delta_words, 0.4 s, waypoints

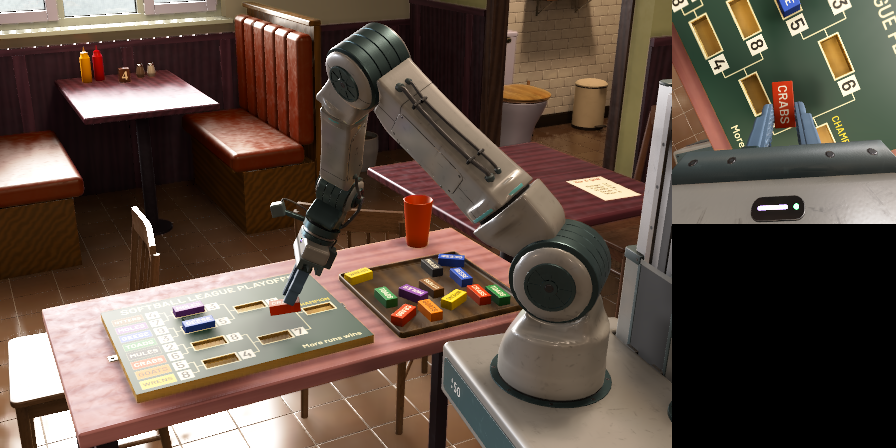R -92 668 1338, -42 90 -7, -10 3 99, 24. Base. Camera 748, 0 37 93, 100 1 0

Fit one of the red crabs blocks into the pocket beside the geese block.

R left 85 down 11 near 39 ccw 15 tipleft 5 close 24 B500500500
